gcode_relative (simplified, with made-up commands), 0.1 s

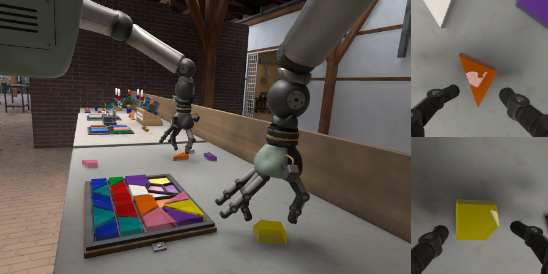R 458 -231 49, -4 2 -100, -87 49 4, 74, tips 0 -47 145, 23 98 133, 0 45 147, -23 103 129. L 556 346 47, -2 2 -100, 26 -96 -2, 47, tips 0 33 145, 23 -100 131, 0 -32 146, -23 -102 129. Base. Camera 69 -568 298, 54 82 -19, 84 -54 5

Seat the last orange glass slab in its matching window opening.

T1 G91 G1 X0.0 Y0.0 Z0.0 A0.0 B0.0 C0.0 S74.9
T2 G91 G1 X1.3 Y1.4 Z-0.1 A0.0 B0.0 C0.0 S47.0
